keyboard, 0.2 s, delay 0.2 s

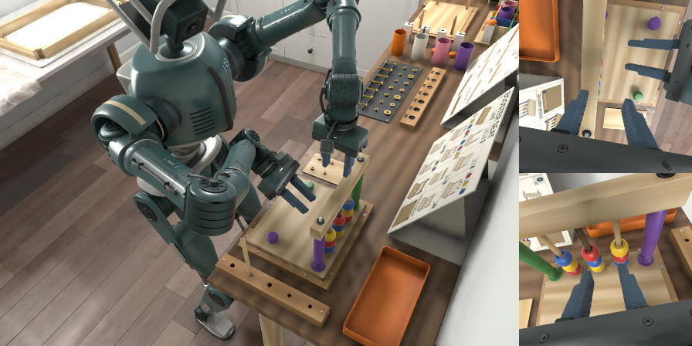R 58 794 663, 68 63 -39, -50 0 -87, 33. L 127 684 676, -1 100 1, -77 -1 64, 45. Base. Camera 943, -5 72 70, 100 7 0

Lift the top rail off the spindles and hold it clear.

L> d1 s3 q1
